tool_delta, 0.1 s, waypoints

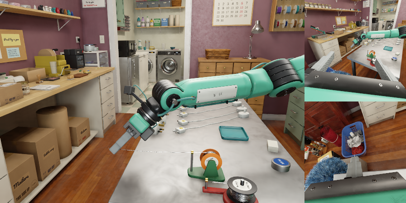R -107 295 551, -71 70 -13, 10 28 95, 0. L 191 76 69, -44 11 89, 88 23 41, 110. Camera 363, 0 28 96, 100 1 0

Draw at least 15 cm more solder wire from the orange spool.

R500499500500500500533 L500500500500500500500
